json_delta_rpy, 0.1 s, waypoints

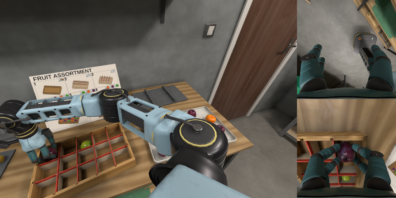R 580 -125 68, 0 -1 -100, 81 -59 0, 24, tips 19 -20 130, 19 20 131, -19 23 131, -19 -22 131. L 321 385 296, 0 0 -100, 0 -100 0, 112, tips 19 66 131, 19 -66 131, -19 -66 131, -19 66 131. Base. Head -62 38. Camera 93 -75 556, 36 -70 -61, -89 -46 0

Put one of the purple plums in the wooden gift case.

{"right": {"position": {"x": -0.2, "y": -0.1, "z": -0.8}, "rotation": {"roll": 0.7, "pitch": -0.3, "yaw": 0.0}, "grip": 0.24, "thumb": {"thumb_x": -0.2, "thumb_y": -2.4, "thumb_z": 0.1}, "index": {"index_x": 0.0, "index_y": 2.4, "index_z": -0.1}, "middle": {"middle_x": 0.0, "middle_y": 2.4, "middle_z": 0.0}, "ring": {"ring_x": 0.0, "ring_y": -2.2, "ring_z": -0.1}}, "left": {"position": {"x": 0.1, "y": 0.3, "z": -0.1}, "rotation": {"roll": 0.0, "pitch": -0.1, "yaw": 0.0}}, "base": {"forward": 0.1, "left": 0.3, "turn_left": 0.0}, "head": {"pan": 0.1, "tilt": 0.0}}
